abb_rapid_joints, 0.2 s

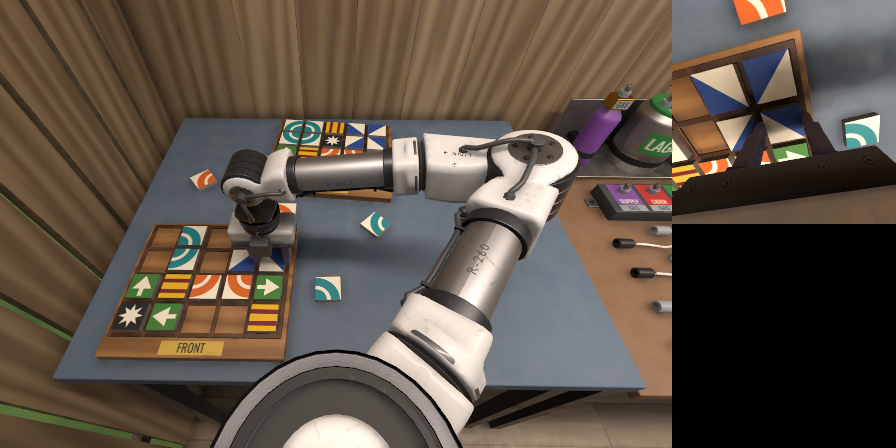R joints 43 96 -98 129 -91 80 86, 594 128 36, 1 0 -100, -2 -100 0, 49. Torso joints 630. Base. Head 0 52. Camera 245 0 595, 62 0 -79, 0 -100 0
MoveAbsJ [43.4,96.3,-98.4,128.6,-90.8,79.7,85.7], vmax, fine, tool0;
g_MoveTo 49.1;
Set_torso [630.4];
Set_base [0.0,0.0,0.0];
Set_head [0.1,52.0];

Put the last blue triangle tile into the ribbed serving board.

MoveAbsJ [43.3,96.1,-98.8,128.5,-91.2,79.5,85.8], vmax, fine, tool0;
g_MoveTo 64.1;
Set_base [0.2,0.0,0.0];
